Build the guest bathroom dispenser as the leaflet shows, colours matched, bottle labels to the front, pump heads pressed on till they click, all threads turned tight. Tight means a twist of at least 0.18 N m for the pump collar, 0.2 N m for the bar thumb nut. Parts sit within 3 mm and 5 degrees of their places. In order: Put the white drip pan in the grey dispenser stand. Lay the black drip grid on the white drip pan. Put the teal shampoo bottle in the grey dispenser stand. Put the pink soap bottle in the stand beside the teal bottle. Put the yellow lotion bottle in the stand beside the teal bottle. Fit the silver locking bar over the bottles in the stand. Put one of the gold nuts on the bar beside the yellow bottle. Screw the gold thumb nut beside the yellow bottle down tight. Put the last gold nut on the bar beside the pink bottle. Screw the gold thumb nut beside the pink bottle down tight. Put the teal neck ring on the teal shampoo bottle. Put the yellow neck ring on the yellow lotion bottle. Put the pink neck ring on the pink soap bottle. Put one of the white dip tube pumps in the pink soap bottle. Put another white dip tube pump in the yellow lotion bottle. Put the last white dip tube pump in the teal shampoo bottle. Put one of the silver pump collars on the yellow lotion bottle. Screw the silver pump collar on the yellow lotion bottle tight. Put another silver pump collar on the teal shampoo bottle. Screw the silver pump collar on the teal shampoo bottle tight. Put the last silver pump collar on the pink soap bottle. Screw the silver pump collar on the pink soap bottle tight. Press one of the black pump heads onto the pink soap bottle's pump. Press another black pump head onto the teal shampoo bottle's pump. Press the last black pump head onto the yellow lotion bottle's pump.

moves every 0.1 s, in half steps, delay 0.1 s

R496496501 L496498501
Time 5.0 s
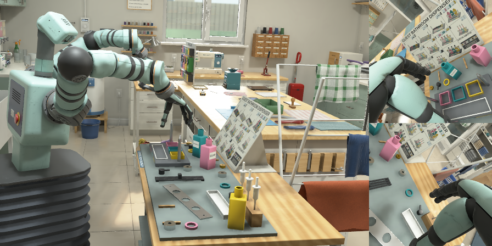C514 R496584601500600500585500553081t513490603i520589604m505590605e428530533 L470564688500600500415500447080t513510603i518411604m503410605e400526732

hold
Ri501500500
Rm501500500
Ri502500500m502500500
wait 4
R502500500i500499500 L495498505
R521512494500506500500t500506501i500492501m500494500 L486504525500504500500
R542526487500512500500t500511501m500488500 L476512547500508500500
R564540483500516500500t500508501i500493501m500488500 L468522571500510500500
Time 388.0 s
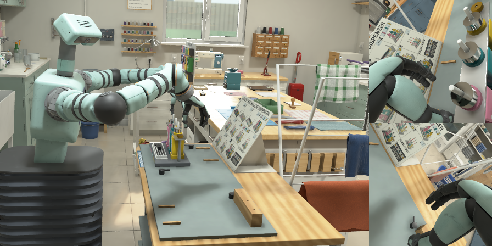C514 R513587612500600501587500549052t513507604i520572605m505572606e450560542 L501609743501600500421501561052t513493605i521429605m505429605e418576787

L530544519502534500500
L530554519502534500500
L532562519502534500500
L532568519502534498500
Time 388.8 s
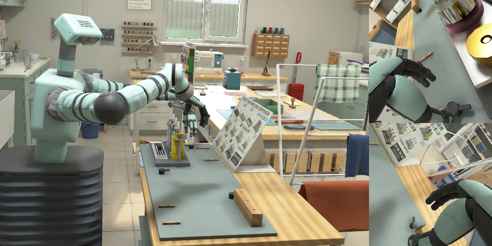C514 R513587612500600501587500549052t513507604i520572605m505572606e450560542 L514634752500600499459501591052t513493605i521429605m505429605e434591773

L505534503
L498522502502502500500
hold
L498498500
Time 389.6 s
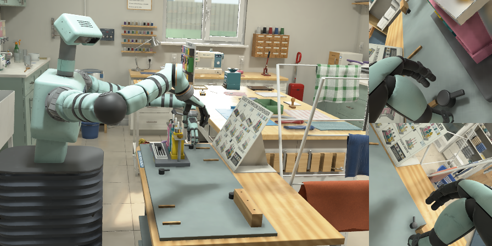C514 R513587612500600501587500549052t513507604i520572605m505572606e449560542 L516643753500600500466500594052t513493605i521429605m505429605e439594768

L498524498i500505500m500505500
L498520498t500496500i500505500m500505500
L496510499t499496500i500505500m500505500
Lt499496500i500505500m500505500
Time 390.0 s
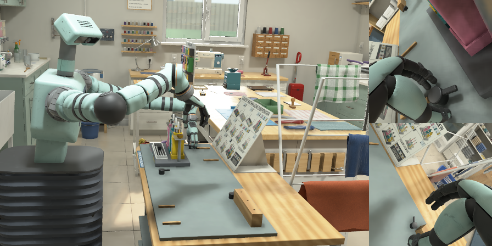C514 R513587612500600501587500549052t513507604i520572605m505572606e449560542 L516649753500600500466500594040t513488605i520435605m505435605e439596766

Lt500496500i500505500m500505500
Lt500495500i500505500m500505500
Lt500495500i500505500m500505500
Lt500495500i500505500m500505500
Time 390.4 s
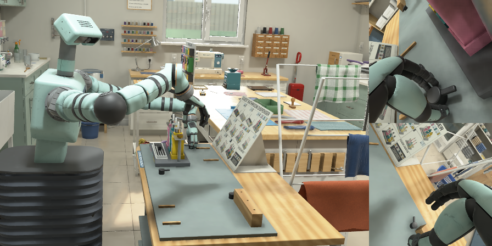C514 R513587612500600501587500549052t513507604i520572605m505572606e449560542 L516649753500600500466500594029t513483605i520442605m505441605e439597766

Lt500495500i500505500m500505500
Lt500495500i500505500m500505500
Lt500494500i500506500m500505500
Lt500498499i500501499m500501499
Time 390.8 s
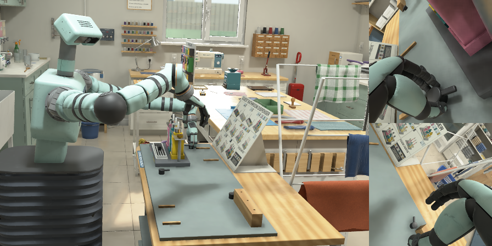C514 R513587612500600501587500549052t513507604i520572605m505572606e449560542 L516649753500600500466500594019t513479605i520447606m505447606e439597766

Lt501490497i499504498m500503498
L498494500t501483494i498507497m500507496
L498482500t502479493i498510497m500509496
L498468500
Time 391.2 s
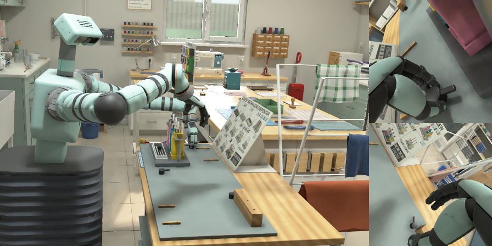C514 R513587612500600501587500549052t513507604i520572605m505572606e449560542 L516647753500600500466500594017t513476604i520447605m505447605e439596766

L496462501i499511497m500510496
L496466499
L498478498
hold
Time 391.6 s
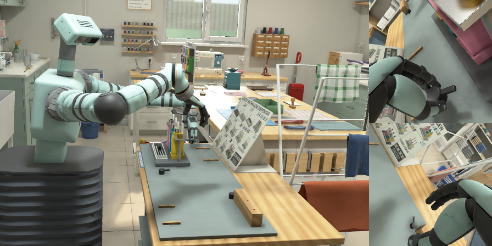C514 R513587612500600501587500549052t513507604i520572605m505572606e449560542 L516641753500600500466500594016t513477604i521448605m506447605e439594768

hold
hold
L487470494500498500500
L478440490500494500500
L471418485500492500500
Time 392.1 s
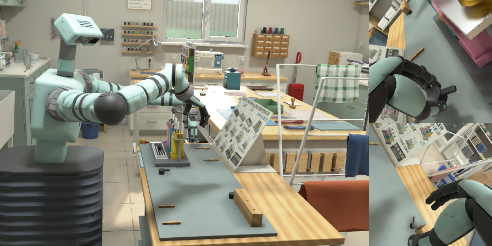C514 R513587612500600501587500549052t513507604i520572605m505572606e450560542 L516639752500600500465500594016t513477604i521448605m506447605e437593770

L466404482500492500500e472456539
L464398478498490500500
L461398476498490500500
L457400473498488500500
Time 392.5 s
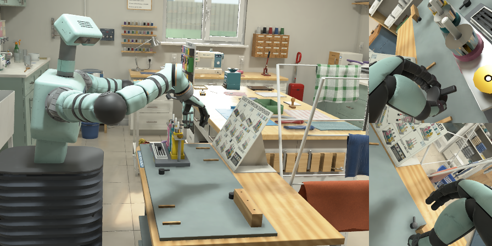C514 R512587612500600501587500549052t513507604i520572605m505572606e450561542 L508617748501600501458500591016t513477604i521448605m506447605e428582780

L450408470498486502500
L442430468498486502500
L441454466498486500500
L459488475498488500500
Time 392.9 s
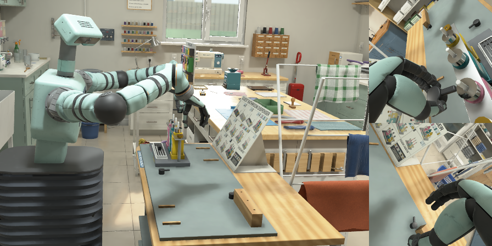C514 R513587612500600501587500549052t513507604i520572605m505572606e450561542 L497600741501600501449500586016t513477604i521448605m506447605e420573786

L480512487
L491512497
hold
hold
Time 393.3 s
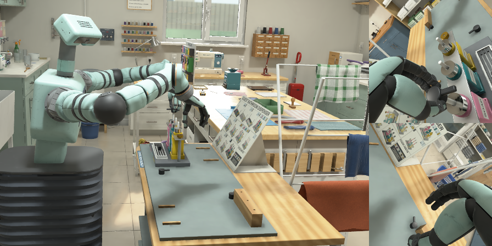C514 R513587612500600501587500549052t513507604i520572605m505572606e450561542 L493601738501600500445500584016t513477604i521448605m506447605e417574787

L498498498
hold
L498504500496498501500t503481494i497510496
L498510500492496501500
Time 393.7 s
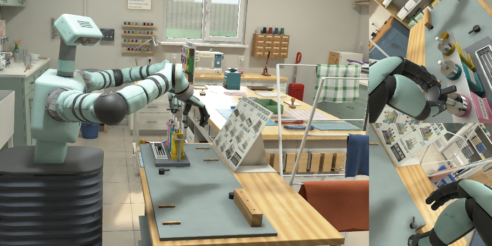C514 R512587612500600501587500549052t513507604i520572605m505572606e450561542 L493601738500600500445500584016t513477604i521448605m506447605e417574787

L498510500
L498506500498498498500
L498504498
L498504498500500500500
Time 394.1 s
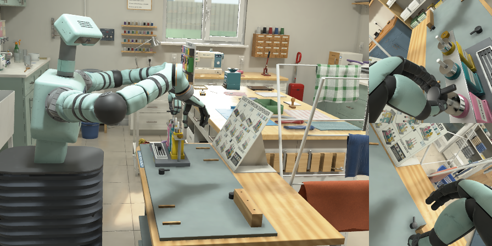C514 R513587612500600501587500549052t513507604i520572605m505572606e450561542 L493604738500600496443503582017t514477604i520448605m506448605e416575788

hold
hold
L498508500m499508497
L496514499
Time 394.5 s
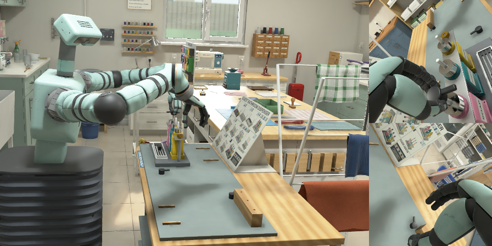C514 R512587612500600501587500549052t513507604i520572605m505572606e450561542 L493604738500600496443504582016t514477604i520448605m506448604e416576788

L496518499
L498522500
hold
hold
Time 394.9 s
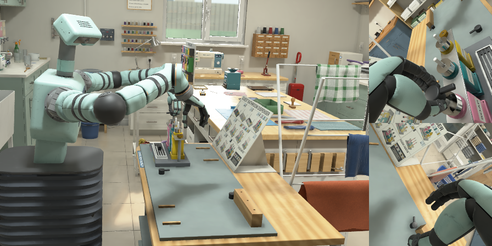C514 R512587612500600501587500549052t513507604i520572605m505572606e450561542 L493606738501600496443504582015t514477604i520448605m505449604e416577788

L498504500t501481493i499509497m500506498
L498500500
L498498500
L498496500
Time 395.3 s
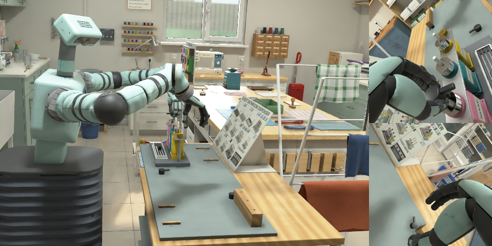C514 R513587612500600501587500549052t513507604i520572605m505572606e450561542 L493607738500600496443503582015t514476604i520448605m505449604e416577788

hold
L496496499t500481494
hold
L498496500
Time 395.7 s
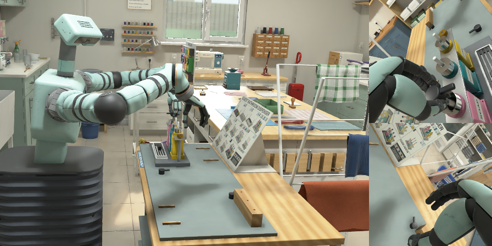C514 R513587612500600501587500549052t513507604i520572605m505572606e450561542 L493606738500600496443503582015t514476604i520448605m505448604e416577788

hold
hold
L498494498
hold
hold
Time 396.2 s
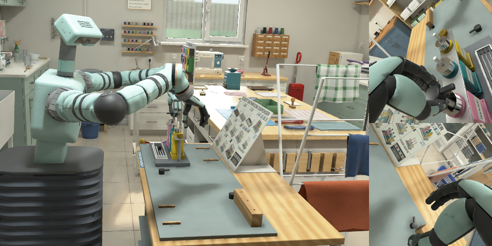C514 R513587612500600501587500549052t513507604i520572605m505572606e450561542 L493606738500600496443503582015t514476604i520448605m505448604e416577788

L498498500496506501500
L496500501494514499500
L496500501492518499500
L498500500492516499500
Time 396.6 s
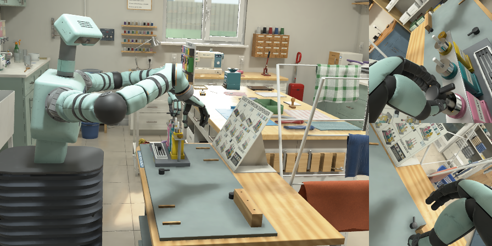C514 R513587612500600501587500549052t513507604i520572605m505572606e450561542 L493606738500600493448506585015t514476604i520448605m505448604e416578788

L498500500496510501500t499481494m500507497
hold
hold
L498498498500496500500
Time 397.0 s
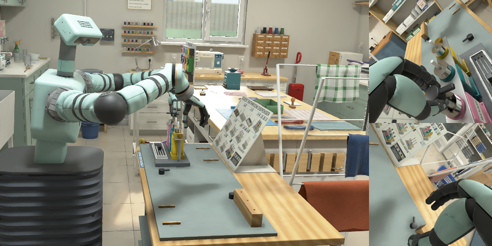C514 R513587612500600501587500549052t513507604i520572605m505572606e450561542 L493607738499599490455509589015t513476604i520448605m505448604e418579787

L498498498500492500500
L498500500500490500500
L498500500500490500500
hold
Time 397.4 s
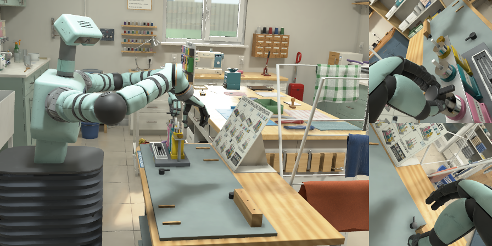C514 R513587612500600501587500549052t513507604i520572605m505572606e450561542 L493606738500599490450509586015t512476604i520448605m505448604e417579787

L498498498500498500500
hold
hold
L498498500502494500500
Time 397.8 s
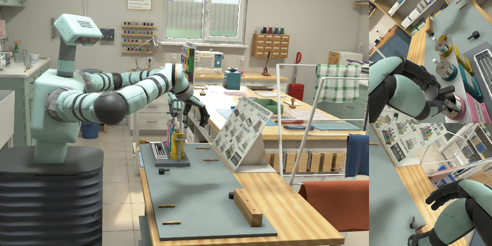C514 R513587612500600501587500549052t513507604i520572605m505572606e450561542 L493606738500599490448509585015t512476604i520448605m505447605e416578788

L498500500502488500500
L498498498502486500500
L498498498504486499500t503482494m500508497
L498498500502490500500
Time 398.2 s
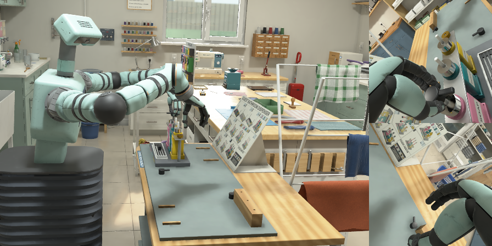C514 R512587612500600501587500549052t513507604i520572605m505572606e450561542 L493606738501600492441507580015t511476604i520449605m505447605e415578788

L498498500
hold
Lt504481494m499509497
Lt503486496i498507498m500507498
Lt501495499i499502499m500502499
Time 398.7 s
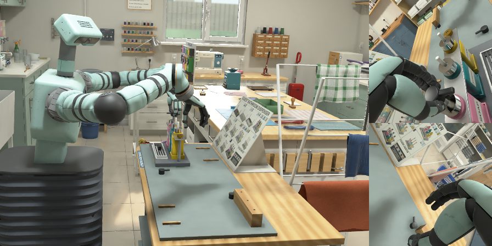C514 R513587612500600501587500549052t513507604i520572605m505572606e450561542 L493606738501600492438507578015t511476604i520449605m505447605e414577789

Lt500501500i500499500m500499500
Lt500501500i500499500m500499500
Lt500501500i500498500m500498500
Lt500502500i500498500m500497500
Lt500505500i500494500m500494500
Lt501510500i500489500m500490500
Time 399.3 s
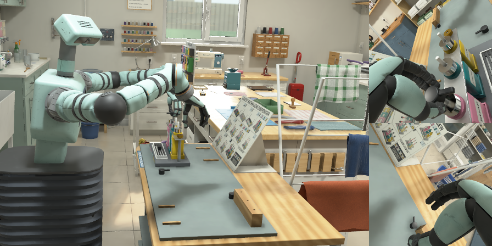C514 R513587612500600501587500549052t513507604i520572605m505572606e450561542 L493607738501600492438507578021t511479604i520445605m505444605e414577789

Lt501508500
Lt501505500
hold
Lt501500500
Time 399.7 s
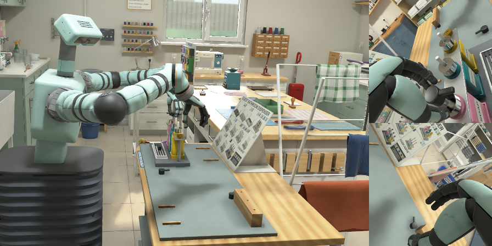C514 R513587612500600501587500549052t513507604i520572605m505572606e450561542 L493607738501600492438507578039t512487604i520435605m505435605e414577789

L498494500
L498476498
L496458499500496500500
L496454501502488502500
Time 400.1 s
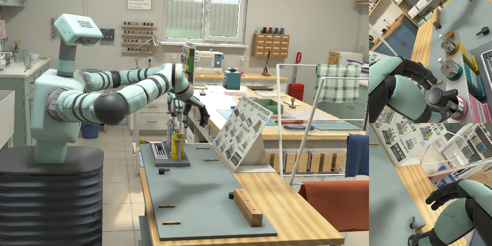C514 R513587612500600501587500549052t513507604i520572605m505572606e450561542 L493602738501600492437507578039t512487604i520435605m505435605e414575789

L496458503502478502500
L494464503502470502500
L495470505502466502500
L495474505504464501500
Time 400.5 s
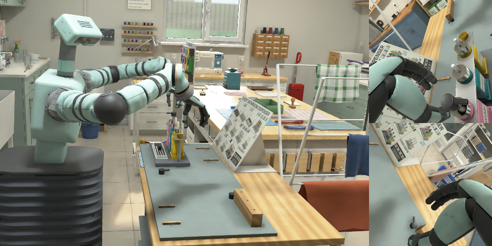C514 R513587612500600501587500549052t513507604i520572605m505572606e450561542 L493595738501600494425504565039t512487604i520435605m505435605e413570789

L495476505504464501500
L497478505504464501500
L496480503502464502500
L495478505502466502500
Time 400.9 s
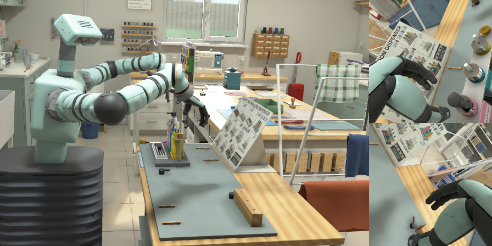C514 R513587612500600501587500549052t513507604i520572605m505572606e450561542 L492591740501600497409502542039t513487604i520435605m505435605e410564789

L495480505504468501500
L496484503504474499500
L496488501502482500500
L496492501500490500500
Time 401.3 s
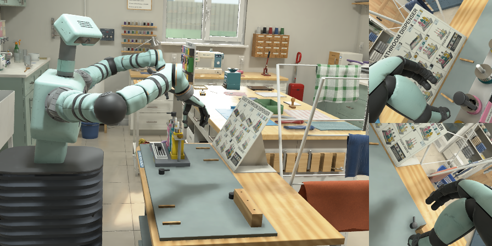C514 R513587612500600501587500549052t513507604i520572605m505572606e450561542 L492588741500600500402500521039t513487604i520435605m505435605e410560789

hold
hold
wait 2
B500503500
B498511500
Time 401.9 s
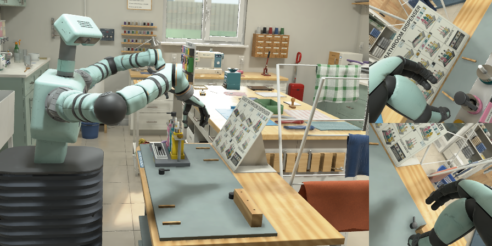C514 R513587612500600501587500549052t513507604i520572605m505572606e450561542 L492587741500600500402500518039t513487604i520435605m505435605e410559789

B497521500
B495532499
B494542499
B492551499
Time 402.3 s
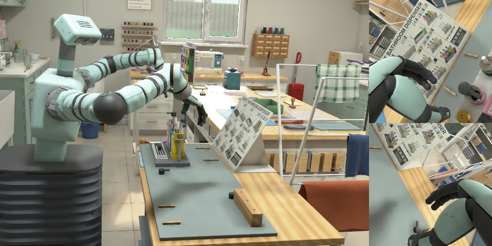C514 R510587619500600501587500549052t513507604i520572605m505572606e447561551 L489587748500600500402500518039t513487604i520435605m505435605e407559797

L497498507500500500500 B491557499
B491561499
B491563500
B491563500
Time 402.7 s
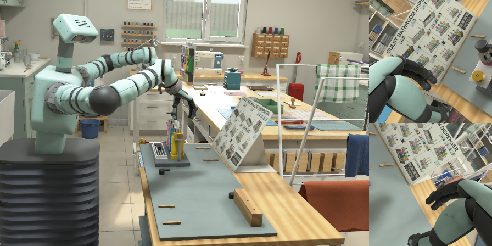C514 R501587647500600501588500548052t513507604i520572605m505572606e437561581 L481587776500600500402500519039t513487604i520435605m505435605e399559828

B491561499
B491557499
B492552499
B494543499
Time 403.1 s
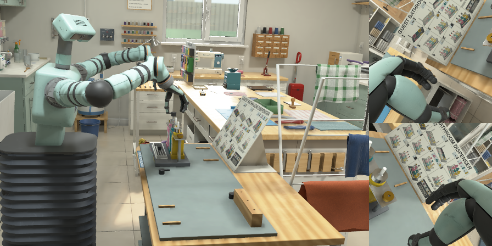C514 R494587670500600500588500548052t513507604i520572605m505572606e431561600 L474587799500600500402500519039t513487604i520435605m505435605e393559847

B495534500
B496523500
B498512500
hold
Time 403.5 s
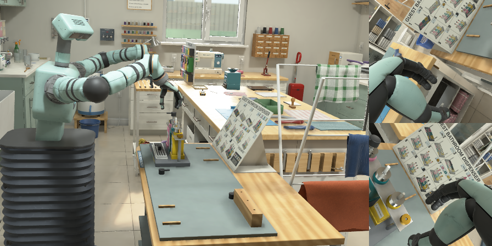C514 R489587685500600500588500548052t513507604i520572605m505572606e426561615 L469587814500600500402500519039t513487604i520435605m505435605e389559862

hold
hold
hold
hold
